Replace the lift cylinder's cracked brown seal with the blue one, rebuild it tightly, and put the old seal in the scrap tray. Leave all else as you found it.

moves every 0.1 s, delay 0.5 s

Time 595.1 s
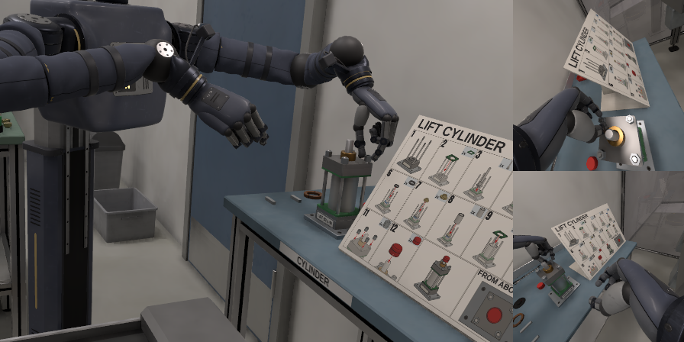C515 R505559512548571552573500432011t515528624i515565625m506543574r490540566l479539560e401539455 L565567541492599490422500563003t515466624i516440625m507456574r490460566l479461560e537538639

L499500500503520497500m500500497r500500497l501500497e500497503
L499500499504537494500t502485495i502515494m500500497r500500497l501500497
L498500499504546493500m500500497r500500497
L498500499503549492500m500500497r500500497l500500498
L499500500501550492500m500500497r500500497l500500498
L499500501500551493500
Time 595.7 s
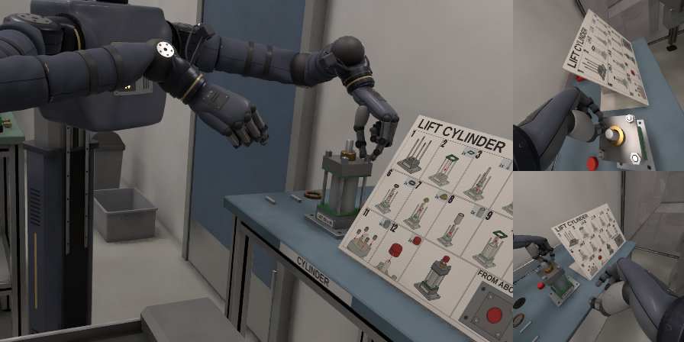C515 R505559512548571552573500432011t515528624i515565625m506543574r490540566l479539560e401539455 L565568541492599492426500567000t515464624i517442625m507456571r490460564l479461557e537537639

L499501501499552496500m500500497r500499497l500499498
L500501501499553498500
L500500501500552500500
L500500501501547500500m500499498r499499499l500499499
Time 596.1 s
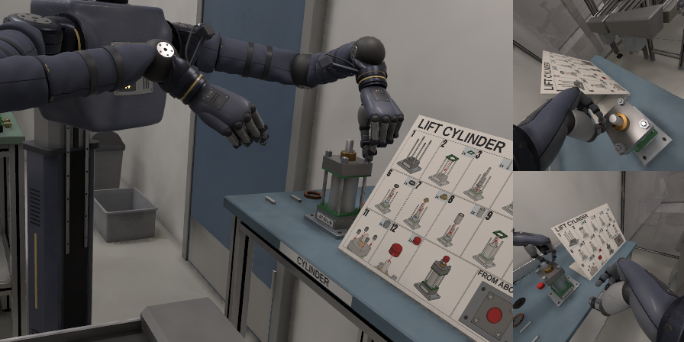C515 R505559512548571552573500432011t515528624i515565625m506543574r490540566l479539560e401539455 L565568541501600500485500599000t515464624i516442625m507456567r490460560l479461554e538537638

L500500500501543500500
L500500500501533500500
L500500501500516500500r500498499l500499500
L500500501500504499500
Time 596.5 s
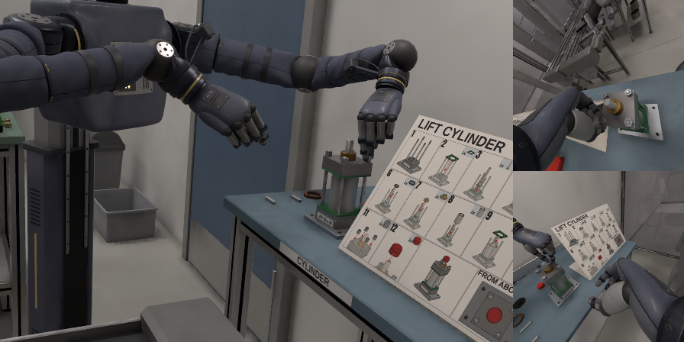C515 R505559512548571552573500432011t515528624i515565625m506543574r490540566l479539560e401539455 L565568541504600496567500574000t514464624i516442625m507456564r491459557l479460552e537537620

hold
L500500501501500499500
hold
hold
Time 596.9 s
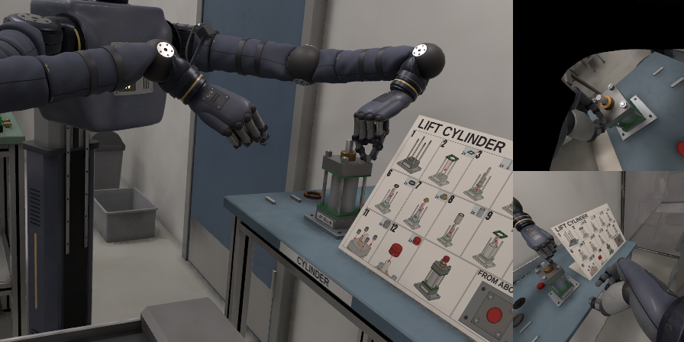C515 R505559512548571552573500432011t515528624i515565625m506543574r490540566l479539560e401539455 L565568541501600495593501537002t515465624i516443624m507455563r490458557l478459551e534531603

L500499501500488500500t502491497i501507498e508505520
L500498500500475500500t500499500i500501500
L500497501499463499500t500501500i500499500
L500496500499454499500t500503500i500498500
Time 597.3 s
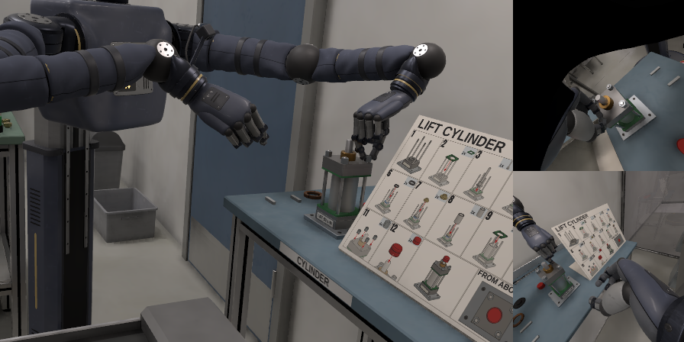C515 R505559512548571552573500432011t515528624i515565625m506543574r490540566l479539560e401539455 L565568541502600495593500536001t514465624i516443624m507455563r490457556l478458551e533530601

L500497500499450499500e507510555
L500498500499450500500
L500499500499450502500i500500499
L501500499499449505500
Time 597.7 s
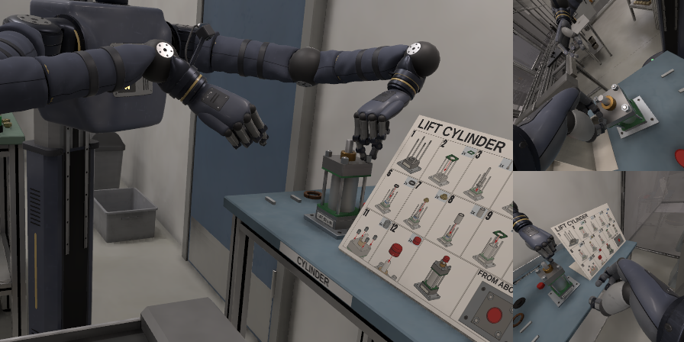C515 R505559512548571552573500432011t515528624i515565625m506543574r490540566l479539560e401539455 L565567541503600496582500557003t514466624i516441625m507455563r490457556l478458551e535533609

L501500499498450508500
L501501500497450509500e500493512
L501503501496450508500t501501500i500499501m500501504r500502503l500501503
L501503501495453507500i499499501m500501505l500501504
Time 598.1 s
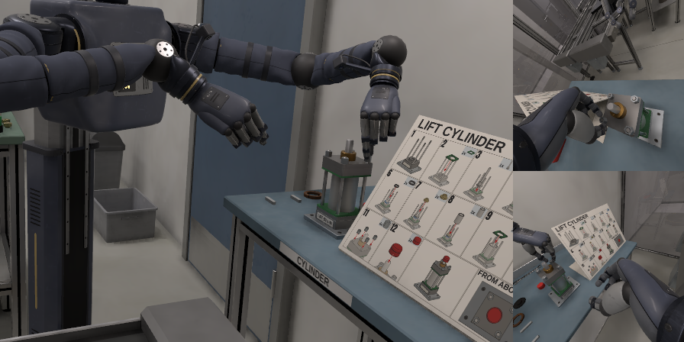C515 R505559512548571552573500432011t515528624i515565625m506543574r490540566l479539560e401539455 L565567541505600500513499599006t514468624i516439625m507455563r490457556l478458551e538537634

L501502501496470504500r500502503
Lt500501500r500500502
Li500499500m500500502r500500502l500500502
Lm499499504r500500502
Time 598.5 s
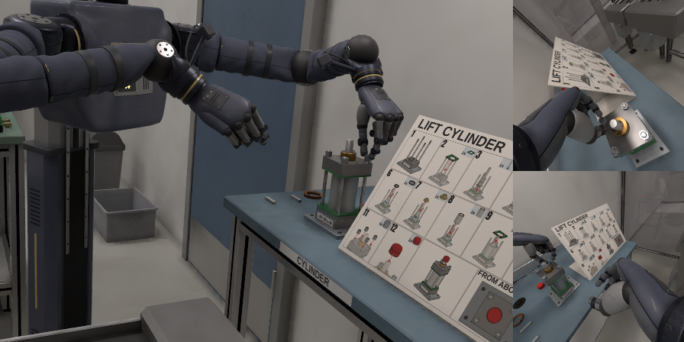C515 R505559512548571552573500432011t515528624i515565625m506543574r490540566l479539560e401539455 L565567541494600496441500581007t514469624i516438624m507455563r490457557l478459552e538535640

Lt500497500i500503500m499500507r500501506l501502504
Lt500496500
Li500504500l501501503
Lt500497500i500504500
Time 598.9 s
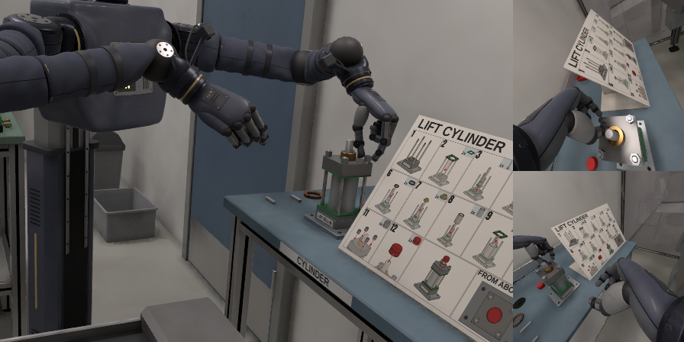C515 R505559512548571552573500432011t515528624i515565625m506543574r490540566l479539560e401539455 L565568541493599490422501563008t515470624i515437625m507456568r490459560l478459555e538536640

Lt500501500i500501500
Lt501495499i501506498m500500499r500500499l500500499
Lt501488496i502512495m500500497r500500497l500500497
L499500500t502484495i503516494l501500497
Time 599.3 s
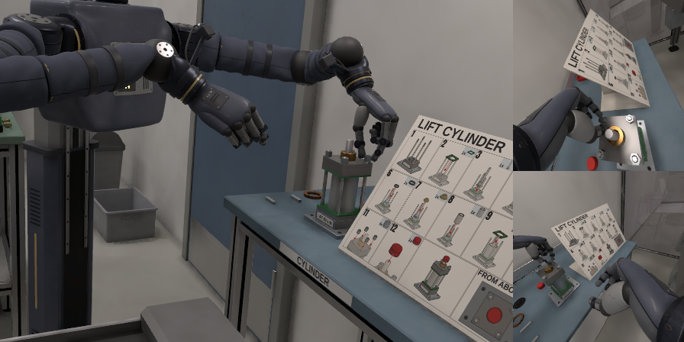C515 R505559512548571552573500432011t515528624i515565625m506543574r490540566l479539560e401539455 L565568541493599490422501563004t515467624i515439625m506456574r490460566l479461559e538536640

L499500500501503500500m500500497r500500497l501499497
L499500499503519498500t502485495m500500497r500500497l501499497
L498500499504537495500i502515494m500500497
L498500499504546493500m500500497r500500497l500500498
L498500500503548492500m500500497r500500497l500500498
L498500500501548492500
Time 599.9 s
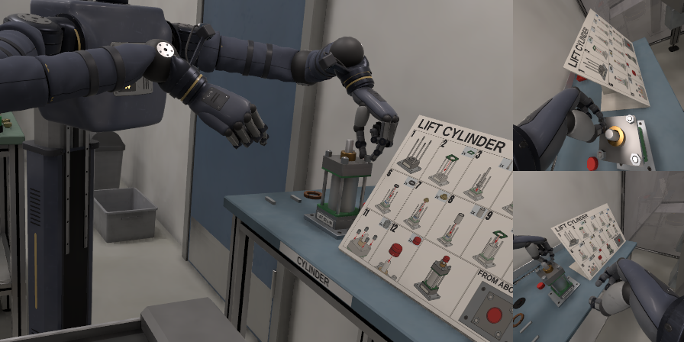C515 R505559512548571552573500432011t515528624i515565625m506543574r490540566l479539560e401539455 L565568541493599490423500563001t515465624i516442625m506456572r490460563l479461557e538536640

L498500501500548494500m500500497r500499498l500499498
L499500501499549496500
L500500501499552498500m500500497r500499498
L500500501500553499500e496489452
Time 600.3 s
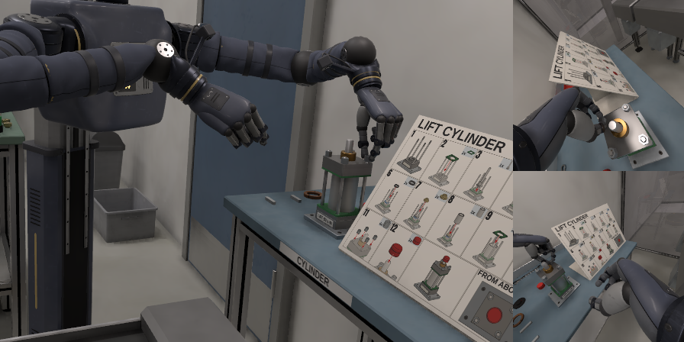C515 R505559512548571552573500432011t515528624i515565625m506543574r490540566l479539560e401539455 L565568541497600499459500591001t515465624i516442625m506456569r490460561l479460554e538536639

L500500501500548500500m500499498r499499499l500499499
L500500501501543500500
L500500501501536500500
L499500501501520500500r500498499
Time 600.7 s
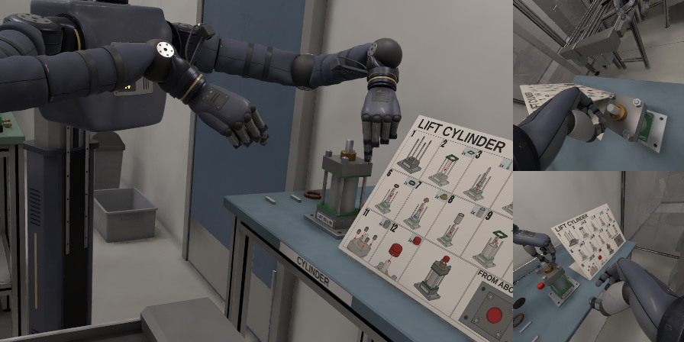C515 R505559512548571552573500432011t515528624i515565625m506543574r490540566l479539560e401539455 L565568541505600498539500592001t514465624i516442625m506456565r490459558l479459552e538538627

hold
hold
Lt503483494i502513495
L500500501500496499500t502489497i501509497
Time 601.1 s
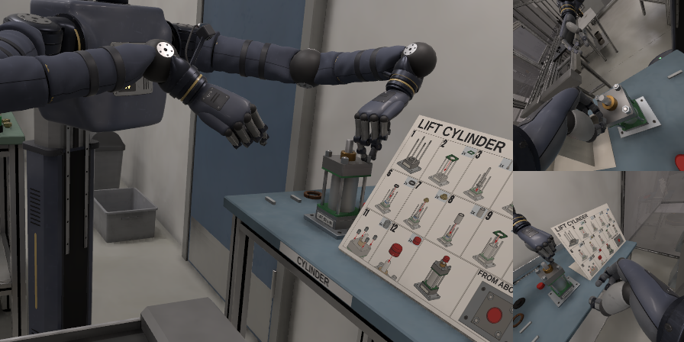C515 R505559512548571552573500432011t515528624i515565625m506543574r490540566l479539560e401539455 L565568541502600495586501552001t514465624i516442625m506455563r490458556l478458551e536533609

L500499501500486499500t501498499i500502499
L500497501500473499500t501501500i500499500
L501496501500461499500t501502500i500497500e513513553
L501496501499453499500t501502500e511511558
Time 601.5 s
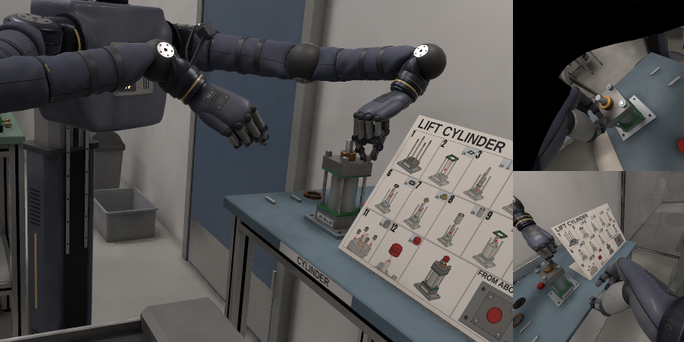C515 R505559512548571552573500432011t515528624i515565625m506543574r490540566l479539560e401539455 L564568541501600495593501536002t514466624i516443624m506455563r490457556l478458551e533530601

L500498501499449499500e507508555
L500499500499449500500
L500500499499449503500
L501500499499449506500i499500500
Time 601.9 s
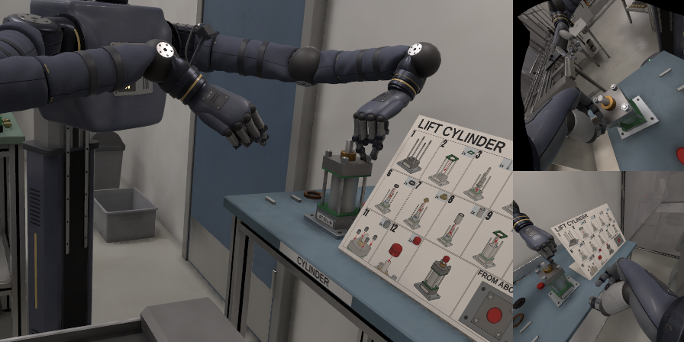C515 R505559512548571552573500432011t515528624i515565625m506543574r490540566l479539560e401539455 L565567540503600496580500560004t514467624i516442625m506455563r490457556l478458551e537534616

L501501500498450508500m500500501r500501501l500500501
L501502501497450508500i499499500m500501503r500502502l500501502
L501503501496450508500t500501500i500499500m500502503r500502504l500502503
L501503501495456507500m500501503r500501502e500497502
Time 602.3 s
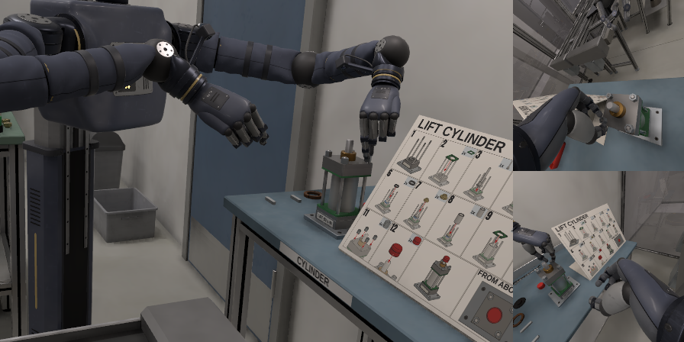C515 R505559512548571552573500432011t515528624i515565625m506543574r490540566l479539560e401539455 L565567541505600500518499598007t514469624i516440625m506455563r490457556l478458551e538536635

L501501500497475504500m500500502r500500502
L500500500499492501500m500500502l501500501
Li500499500m500500504r500501503l501500503
Lm500500505r500502503l501501504
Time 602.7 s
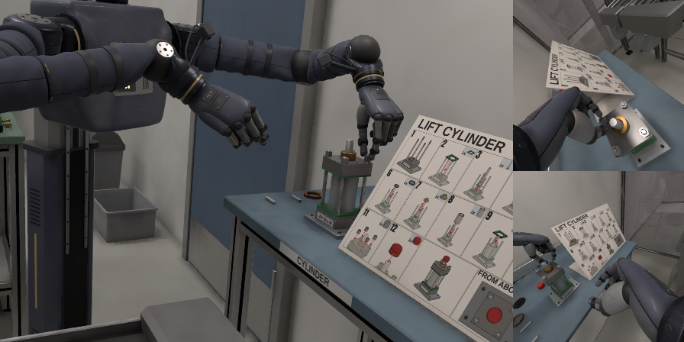C515 R505559512548571552573500432011t515528624i515565625m506543574r490540566l479539560e401539455 L565567541496600498454500589007t514469624i515439625m506455564r490458557l478458552e538535640

Lt501496501i500503501m500500506r500501506l500501505
Li500503501
Lt501496500i500504500
Lt500494500i500507500
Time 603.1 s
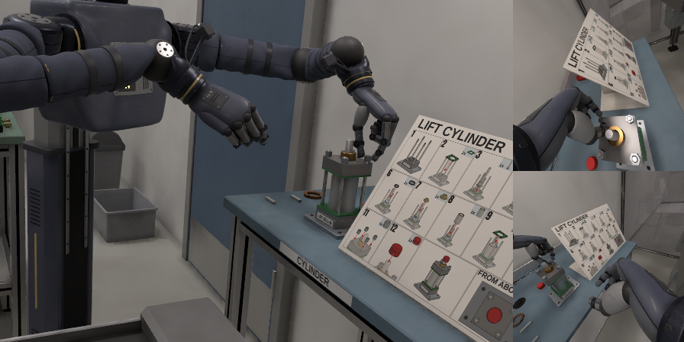C515 R505559512548571552573500432011t515528624i515565625m506543574r490540566l479539560e401539455 L565568541492599490422500563008t514470624i516438625m506456567r490459560l478460554e538534640

Lt500494500i500502500
Lt500496498i501505498
L500500500t501490496i502511495m500500498r500500498l501499498
Lt502484494i503518493m500500497r500500497
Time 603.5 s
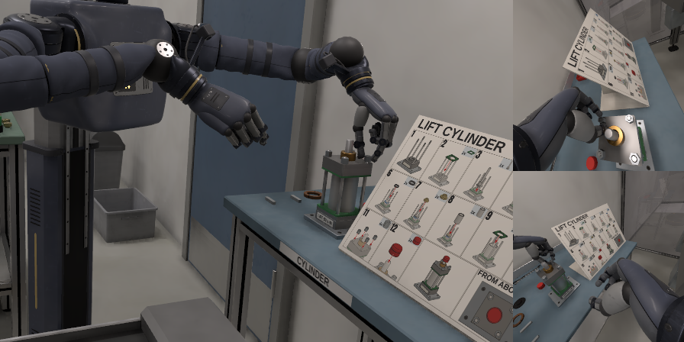C515 R505559512548571552573500432011t515528624i515565625m506543574r490540566l479539560e401539455 L565568541492599490422500563004t515467625i516439626m506457574r490460566l478461560e538534640

L500500500501506499500t502483494m500500497l501499497
L499499500503523497500m500500497r500500497
L499499499504539494500m500500497r500500497l500500498
L499500499503546492500i503517493m500500497r500500497l500500498
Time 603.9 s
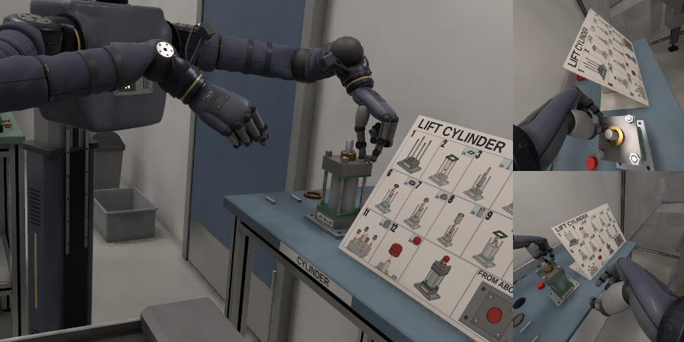C515 R505559512548571552573500432011t515528624i515565625m506543574r490540566l479539560e401539455 L565568541492599490422500563002t515465625i515440626m506456574r490460566l478461560e538534640

L498499500502548492500m500500497r500500497l500500498
L498499500501548493500
L499500500500548494500m500500497r500499497l500499498
L499500501499550495500
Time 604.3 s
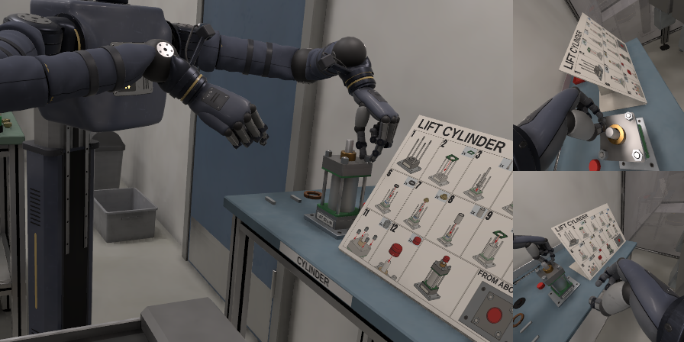C515 R505559512548571552573500432011t515528624i515565625m506543574r490540566l479539560e401539455 L565568541494600495439500579000t515464624i516441626m506456570r490460562l479460557e538535640

L500500501499553498500m500500497r500499498l500499498
L500500501500552500500e496488450
L500499500500547500500m500499498r500499499l500499498
L500499500501542499500
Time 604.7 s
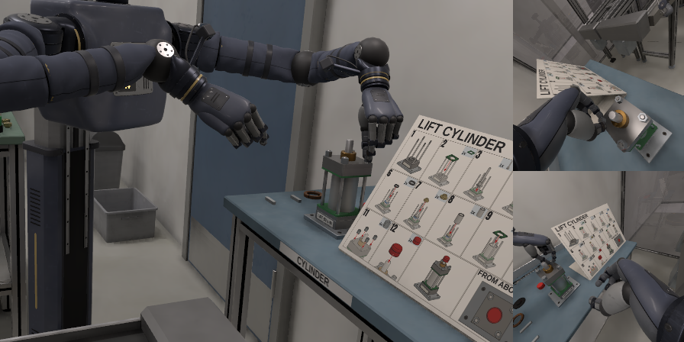C515 R505559512548571552573500432011t515528624i515565625m506543574r490540566l479539560e401539455 L565568541502600500497500600000t515464624i516442625m507456567r490460560l479460554e538536637

L499499501501533499500
L499499501501517500500m500500499r499499499
hold
hold
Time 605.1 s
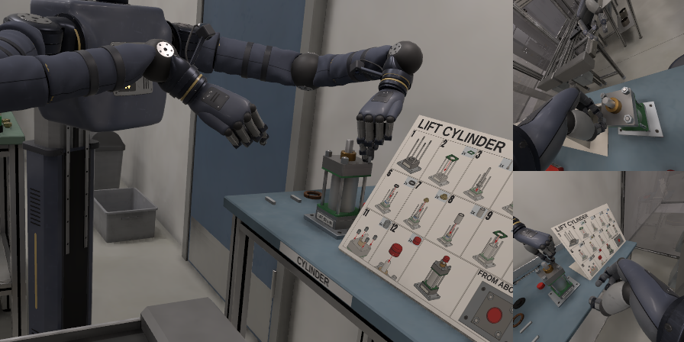C515 R505559512548571552573500432011t515528624i515565625m506543574r490540566l479539560e401539455 L565568541504600496567501574000t515464624i516442625m507456564r490459557l478459552e537535621

hold
L500498500501488499500t501490497i501509497
L500497500500475498500t500499500i500501500
L500496501499463498500t500501500i500499500
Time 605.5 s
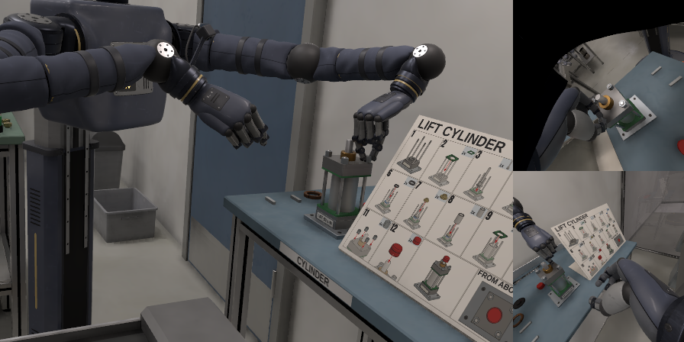C515 R505559512548571552573500432011t515528624i515565625m506543574r490540566l479539560e401539455 L565568541501600495593501536001t515465624i516443625m507455563r490458556l478458551e533529602

L500495501499454499500t501502500i500497500e512512557
L500497500499450500500t501503500i500497500e507506557
L500500500499449500500
L500500500500449502500t500503500m500500501r500500501l500500501
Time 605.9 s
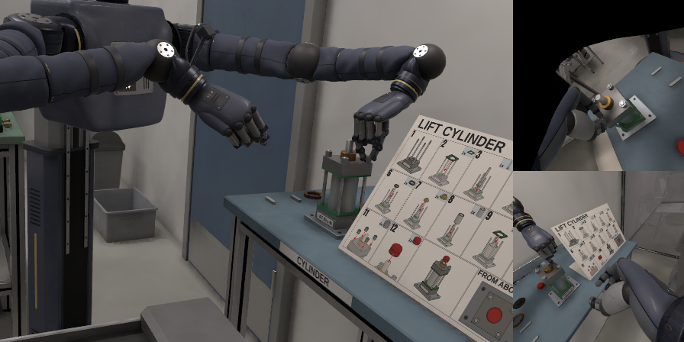C515 R505559512548571552573500432011t515528624i515565625m506543574r490540566l479539560e401539455 L565568540502600496589500546002t515465624i516442625m507455563r490458556l478458551e535532609

L501500500500450505500i500499500m500501505r500500503l500502504
L502501500499451507500i499498500m500503506r500501503l500501503
L501502500497452508500m500501507r500502507l501502505
L501503500496452508500l500500503e500495506
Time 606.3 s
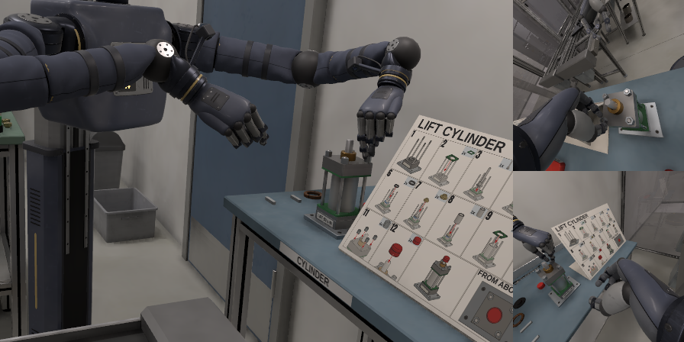C515 R505559512548571552573500432011t515528624i515565625m506543574r490540566l479539560e401539455 L565566541506600498549499587006t515468625i516439625m507455562r490458556l478458551e538535627

L501503501495453507500m500500503r500500504l500500503
L500502501496468505500m499500502r500500502l500500502
L500501500498487502500m499500502r500500502
L500500499m500500502
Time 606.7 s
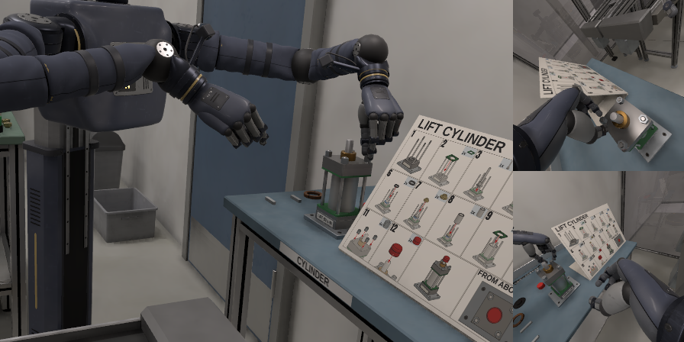C515 R505559512548571552573500432011t515528624i515565625m506543574r490540566l479539560e401539455 L565567541500600500476500597009t515470625i516437625m507457567r490458559l478459554e538534639

Ll501500501
Lt500497500i500503500m500499502l501501501
Lt500494500i501506500l501501501
hold
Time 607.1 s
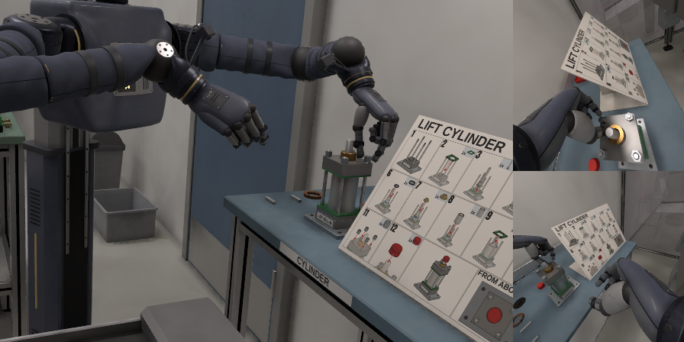C515 R505559512548571552573500432011t515528624i515565625m506543574r490540566l479539560e401539455 L565568541492599490422500563009t515471625i515436626m506457572r490459565l478460558e538533640

Lt500494500i501506500
Lt500498499i500503499
Lt500491497i501509497m500500498r500500499l500500499
Lt501485494i502515494m500500497r500500497l500500497
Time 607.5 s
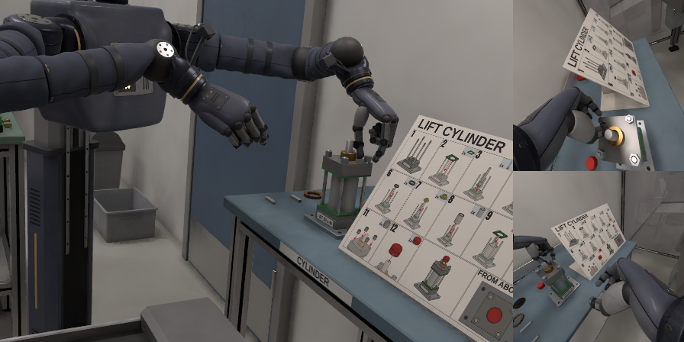C515 R505559512548571552573500432011t515528624i515565625m506543574r490540566l479539560e401539455 L565568541492599490422500563007t515469625i515437626m506457574r490460566l479461559e538533640

Lt501482494i503517493m500500497l501500497
L500500500500501500500m500500497r500500497l501499497
L499500500502516498500t502483494i503517493m500500497r500500497l501499498
L499499500504534495500m500500497l501499498
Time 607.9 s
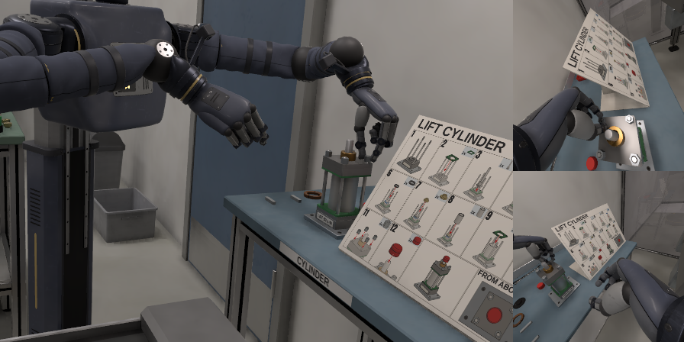C515 R505559512548571552573500432011t515528624i515565625m506543574r490540566l479539560e401539455 L565568541492599490422500563002t515466625i516441626m506456574r490460566l479461559e538533640

L499499499504545493500m500500497r500500497l500500498
L498500500503548492500
L498500500501548492500m500500497r500499497l500500498
L499500501500548493500e500504486
